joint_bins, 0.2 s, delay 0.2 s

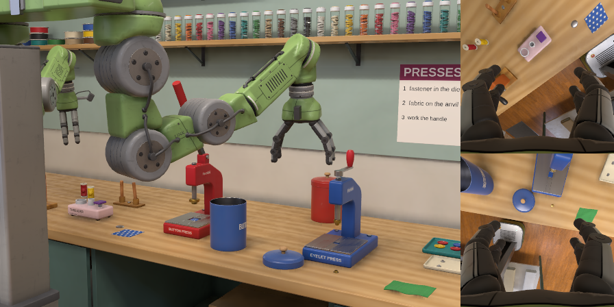R joints 21 4 93 28 78 -163 133, 533 -351 300, 13 1 -99, 21 -98 1, 120, tips 18 -68 147, 18 68 147, -18 68 147, -18 -68 147. L joints 34 42 54 20 132 138 141, 588 523 293, 14 2 -99, -68 -73 -11, 120, tips 18 68 147, 18 -68 147, -18 -68 147, -18 68 147. Torso joints 831. Camera -763 -949 511, 84 52 -14, 53 -85 0

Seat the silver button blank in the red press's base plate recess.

133 120 129 130 104 163 50 186 128 131 129 128 123 129 128 123 129 128 133 129 125 101 147 137 143 113 107 185 128 125 128 128 134 128 128 134 128 128 122 128 124
